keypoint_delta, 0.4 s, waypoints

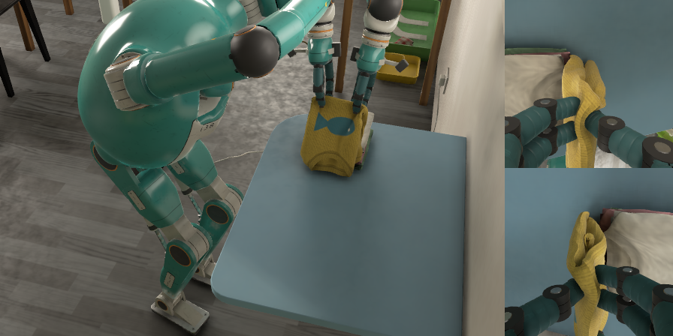R 162 802 1147, 8 93 -35, 29 31 90, 5, tips 0 -11 144, 12 11 145, -12 11 145. L 238 799 1115, -18 95 -27, -30 -31 -90, 1, tips 0 4 144, 12 -14 145, -12 -14 145. Base. Camera 976, 0 66 75, 100 0 0

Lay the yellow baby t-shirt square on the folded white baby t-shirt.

R531528600492473457488478445t500507497i500494498m500494498 L536527599484474459481478448t500480488i500516493m500517492 B500500500
